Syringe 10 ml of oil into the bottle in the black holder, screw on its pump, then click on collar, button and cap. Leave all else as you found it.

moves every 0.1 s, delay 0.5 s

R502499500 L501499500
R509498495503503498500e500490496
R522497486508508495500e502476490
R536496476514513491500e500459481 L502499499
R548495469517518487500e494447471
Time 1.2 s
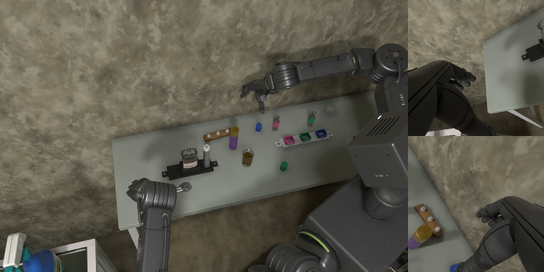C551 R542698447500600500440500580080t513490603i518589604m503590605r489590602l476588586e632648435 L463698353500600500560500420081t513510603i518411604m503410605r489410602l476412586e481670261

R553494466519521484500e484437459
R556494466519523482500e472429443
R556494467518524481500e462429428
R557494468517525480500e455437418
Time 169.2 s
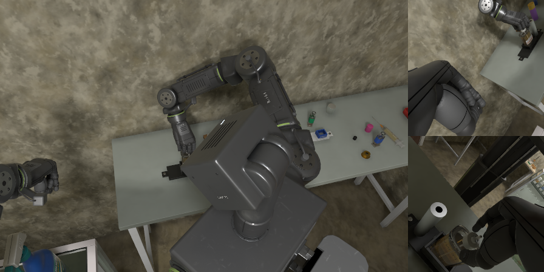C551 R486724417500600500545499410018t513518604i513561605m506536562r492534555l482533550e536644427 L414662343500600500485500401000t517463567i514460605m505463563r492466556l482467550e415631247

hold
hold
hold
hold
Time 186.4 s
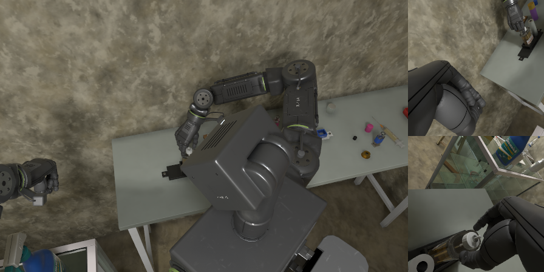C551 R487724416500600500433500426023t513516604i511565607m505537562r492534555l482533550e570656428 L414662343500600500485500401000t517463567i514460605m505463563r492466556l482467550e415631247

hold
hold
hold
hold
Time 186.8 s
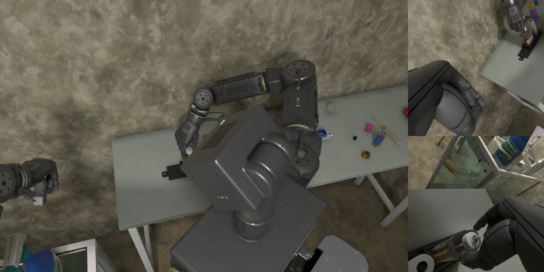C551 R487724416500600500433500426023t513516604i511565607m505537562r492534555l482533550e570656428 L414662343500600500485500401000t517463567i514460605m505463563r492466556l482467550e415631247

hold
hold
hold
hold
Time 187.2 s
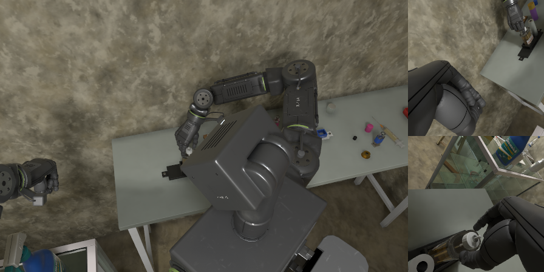C551 R487724416500600500433500426023t513516604i511565607m505537562r492534555l482533550e570656428 L414662343500600500485500401000t517463567i514460605m505463563r492466556l482467550e415631247

hold
hold
Rt500504500i500489500
hold
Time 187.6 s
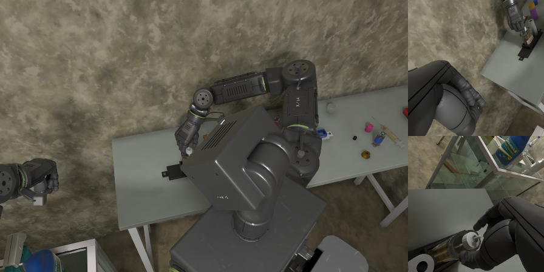C551 R487724416500600500433500426023t513516604i511565607m505537562r492534555l482533550e570656428 L414662343500600500485500401000t517463567i514460605m505463563r492466556l482467550e415631247

R500499499499500500500t500504500i500489499
Rt500504500i500490499
Ri500495500
Rt500504500i499498500
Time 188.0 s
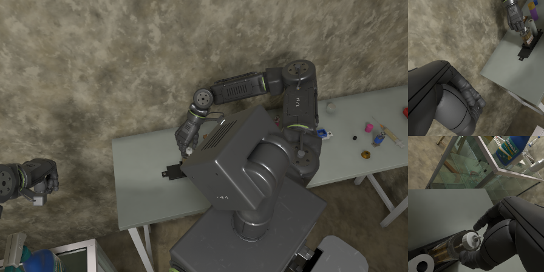C551 R487724416500600500433500426022t513516604i511565607m505537562r492534555l482533550e570656428 L414662343500600500485500401000t517463567i514460605m505463563r492466556l482467550e415631247

Rt500506499i501490497
Rt502520493i504474488m500500498r500500498l500500498
Rt504533485i508463477m500500497
R501500499500501500500t505537482i508463475r500500497l501500498
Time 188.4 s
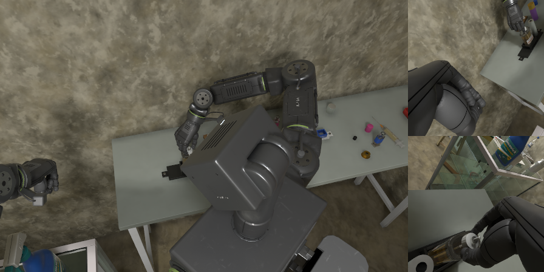C551 R486724416500600500433500426012t513520604i513553607m505537562r492534555l482533550e570656428 L414662343500600500485500401000t517463567i514460605m505463563r492466556l482467550e415631247

R501499499500507500500t505538481i506464476m500500497l501501498
R501499499500514500500t506538481r500500498
R501499499501519500500m500500497r500500498l500500498
R501499499500520500500i508463476r500500498l500500498
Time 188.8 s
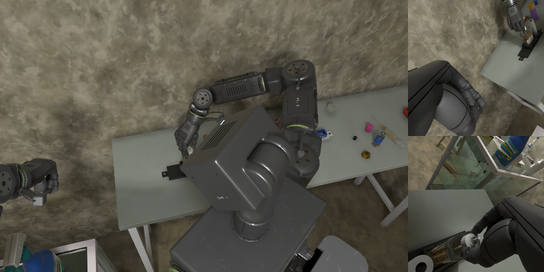C551 R486724416500600500433500426009t513521604i515550606m505537561r492534554l482533549e570656428 L414662343500600500485500401000t517463567i514460605m505463563r492466556l482467550e415631247

R501499499500520500500e510495497
R501499499500520500500t507536482i508462476m500500498r500500498l500500498
R501499499500520500500
R501499499501521500500
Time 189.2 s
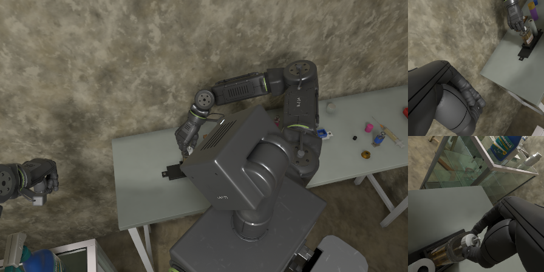C551 R486724416500600499426500432008t512522604i514549606m505537558r492534552l482534547e571656427 L414662343500600500485500401000t517463567i514460605m505463563r492466556l482467550e415631247

R501499499501521500500t511536482m500500498r500501499l500501499
R501499499501521500500
R501499500500520500500t511529487i506467482m500501498r500501499l500501499
R501499500500521500500t512529487i506467482l500501499
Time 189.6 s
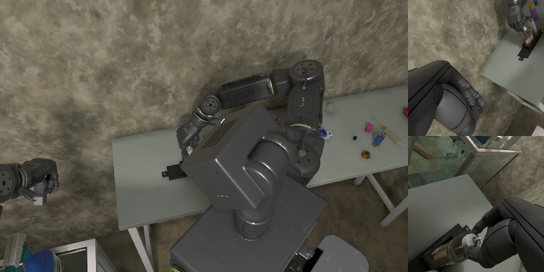C551 R486724416500600500412500452008t509523604i514550606m505537556r492533550l482534545e575655426 L414661343500600500485500401000t517463567i514460605m505463563r492466556l482467550e415630247

R501499500500521500500t514533484i507465479r500501499
R501499500500521500500t516538481i508464477
R501500500500521500500t517539480i507466477
R501500500500521500500t519538481i507466478r499501499
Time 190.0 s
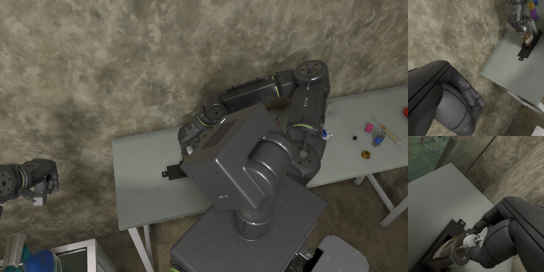C551 R487724416500600500403501474007t507523603i514550606m505537553r492534548l482535544e578654425 L414662343500600500485500401000t517463567i514460605m505463563r492466556l482467550e415630247

R501499500500521500500t521538480i507467478
R501499500500521500500e496500501 Le501500501
R501499501501521500500t524539480i507469480
R501499501501522500500t523540479
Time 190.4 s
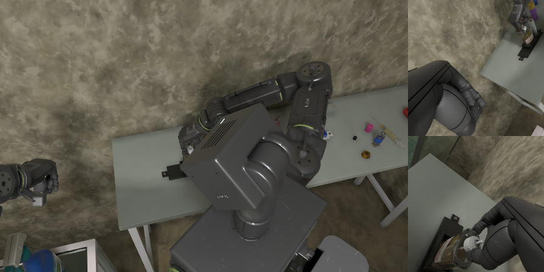C551 R487724415500600500400500498007t503522603i515547605m505538553r492535547l482535543e580655425 L414662343500600500485500401000t517463567i514460605m505463563r492466556l482467550e415630247

R501499500500522500500t522538480i507470480
R501499499500521500500t504529484i507472479
R501500499500521500500t498526485i507471479
R501499499500520500500t487487509i497514508m500499510r500498509l501497507
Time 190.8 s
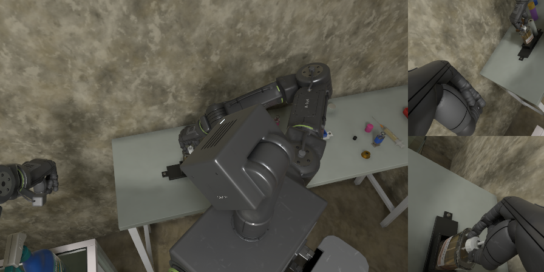C551 R486724415500600499402500522006t503522603i515545605m505538553r491536547l482535543e580656425 L414662343500600500485500401000t517463567i514460605m505463563r492466556l482467550e415630247

R500500499500514500500t487487509
R500500499m500499508
hold
hold
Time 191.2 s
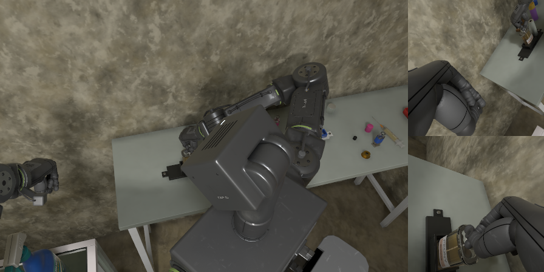C551 R487724416500600500411500546000t525545595i517527597m505538553r491536547l482535543e577656425 L414661343500600500485500401000t517463567i514460605m505463563r492466556l482467550e415630247

hold
Rt489493504
Rt489495503
Ri499506502
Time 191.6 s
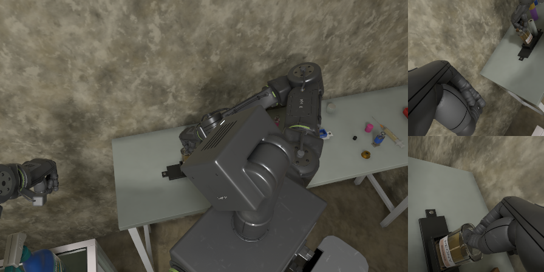C551 R486724416500600500419500559000t524541601i515537603m505537562r491534555l482532550e574657426 L414662343500600500485500401000t517463567i514460605m505463563r492466556l482467550e415630247

Rt490495501i499501501m500500499r500500499l500501499
Rt491495501m500500497r500500497l500500498
Rt491494501
Ri499501500m500500497l500500498
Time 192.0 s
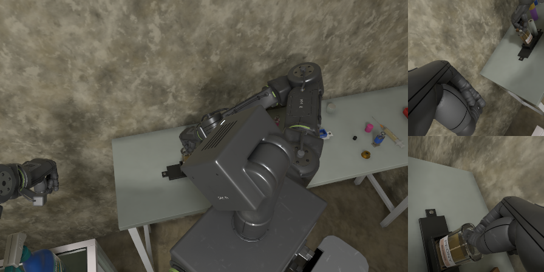C551 R487724416500600500419500559000t523542602i515538603m505536562r491534556l482532550e574657426 L414661343500600500485500401000t517463567i514460605m505463563r492466556l482467550e415630247

Rt492495501i498502500m500500498r500501498
Rt492495501
Rm500500499l501501499
Ri497503501r500500499
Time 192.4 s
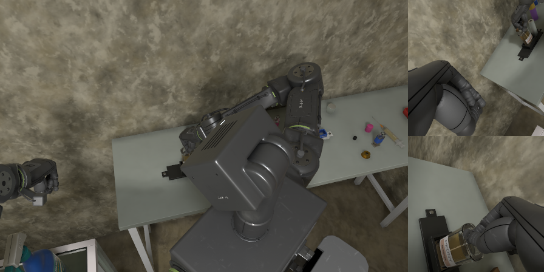C551 R486724416500600500419500559000t523542601i515538604m505536560r491534554l482533549e574657426 L414662343500600500485500401000t517463567i514460605m505463563r492466556l482467550e415630247

Rt493494502
Rt492487503i496508503m500500505r500499504l500499504
Rt492490503l500499504
Rt493490502i496507502
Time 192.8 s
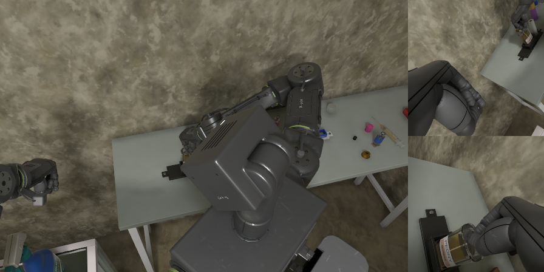C551 R486724416500600500419500559000t523542600i515537603m505537558r491535552l482533547e574657426 L414662343500600500485500401000t517463567i514460605m505463563r492466556l482467550e415630247

Rt495494501
Rt498497501i498500500
Rt498497501i498499500
Rt499498500i499496498
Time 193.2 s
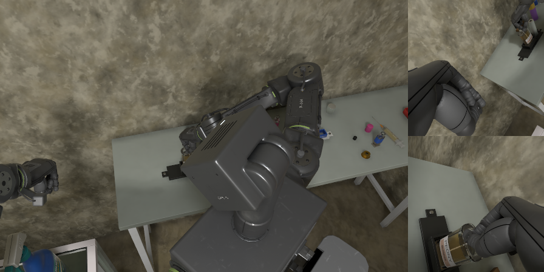C551 R486724416500600500419500559000t523539600i515539604m505536560r491534553l482533548e574657426 L414662343500600500485500401000t517463567i514460605m505463563r492466556l482467550e415630247

Rt501514494i503481491m500500498r500500498l500500498
Rt503527486i506470481m500500497l501500498
Rt503529485i506471480r500500497
Rt501520490i503479487m500500497l501501498
